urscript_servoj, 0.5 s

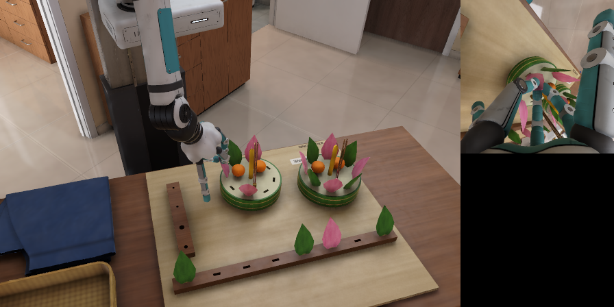R joints 12 50 108 40 46 -109, 494 28 121, -16 50 -85, 48 79 38, 5, tips 0 -7 147, 109 -36 132, 7 10 148, -7 10 147, -110 -36 132. Torso joints 871. Base. Camera 1191 -288 818, -67 34 -67, 46 89 -1
servoj([0.2057, 0.8693, 1.8897, 0.6941, 0.8046, -1.9060])
rq_move(247)
set_thumb([0.000, -0.007, 0.147])
set_index([0.109, -0.036, 0.132])
set_middle([0.007, 0.010, 0.148])
set_ring([-0.007, 0.010, 0.147])
set_little([-0.110, -0.036, 0.132])
set_torso([0.871])
set_base([0.000, 0.000, 0.0000])

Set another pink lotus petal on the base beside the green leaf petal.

servoj([0.2060, 0.8779, 1.8863, 0.6974, 0.8004, -1.9109])
rq_move(255)
set_thumb([0.000, -0.006, 0.147])
set_index([0.109, -0.036, 0.133])
set_middle([0.006, 0.009, 0.147])
set_ring([-0.006, 0.009, 0.147])
set_little([-0.109, -0.035, 0.132])
